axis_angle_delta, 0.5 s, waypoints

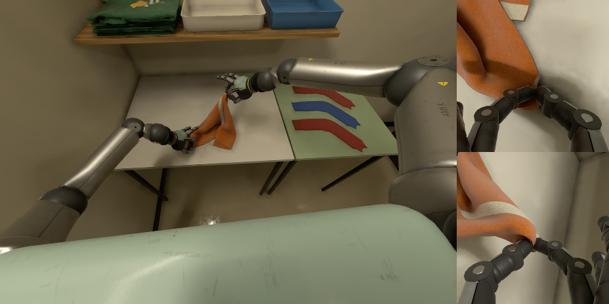R 734 -76 965, 55 53 -64, 61 26 75, 0, tips 0 -10 145, 23 78 145, 0 7 147, -23 78 145. L 594 133 777, 33 -36 -87, -89 20 -42, 0, tips 0 11 146, 23 -91 139, 0 -7 147, -23 -89 139. Base. Head -6 59. Camera 123 -7 1457, 51 -6 -86, -11 -99 0

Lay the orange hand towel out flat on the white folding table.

right position: 0.0 0.0 0.0; thumb: 0.0 3.2 -2.2; index: 0.0 0.0 0.0; middle: 0.0 -4.7 -4.0; ring: 0.0 0.0 0.0
left position: 0.1 0.2 1.7; rotation: -0.13 -0.99 -0.01 1.9; thumb: 0.0 -3.5 -2.3; index: 0.0 0.8 0.4; middle: 0.0 4.8 -4.1; ring: 0.0 0.9 0.4
base: 0.0 0.0 0.0
